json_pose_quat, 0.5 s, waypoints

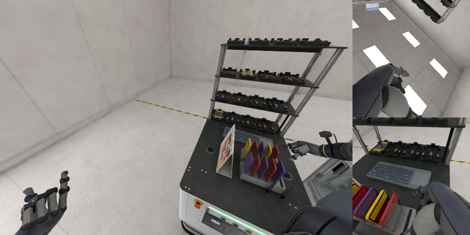R 325 -759 146, 33 52 -79, 70 -69 -16, 72, tips 15 -13 123, 15 104 124, 6 44 74, -10 41 66, -21 39 60. L 405 244 351, 83 11 55, 14 91 -39, 72, tips 15 12 123, 15 -106 123, 6 -44 74, -10 -41 66, -22 -39 59. Base. Head -20 34. Camera 133 -31 679, 77 -28 -57, -34 -94 0
{"right": {"position": [0.325, -0.759, 0.146], "rotation": [0.191, -0.882, -0.342, -0.263], "gripper": 0.072, "thumb": [0.015, -0.013, 0.123], "index": [0.015, 0.104, 0.124], "middle": [0.006, 0.044, 0.074], "ring": [-0.010, 0.041, 0.066], "little": [-0.021, 0.039, 0.060]}, "left": {"position": [0.405, 0.244, 0.351], "rotation": [0.867, -0.143, 0.452, -0.153], "gripper": 0.072, "thumb": [0.015, 0.012, 0.123], "index": [0.015, -0.106, 0.123], "middle": [0.006, -0.044, 0.074], "ring": [-0.010, -0.041, 0.066], "little": [-0.022, -0.039, 0.059]}, "base": [0.000, 0.000, 0.000], "head": [-0.351, 0.601]}

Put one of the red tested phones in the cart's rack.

{"right": {"position": [0.349, -0.720, 0.087], "thumb": [0.015, -0.013, 0.122], "index": [0.015, 0.105, 0.123]}, "left": {"middle": [0.006, -0.044, 0.073], "ring": [-0.010, -0.040, 0.065], "little": [-0.021, -0.039, 0.059]}}
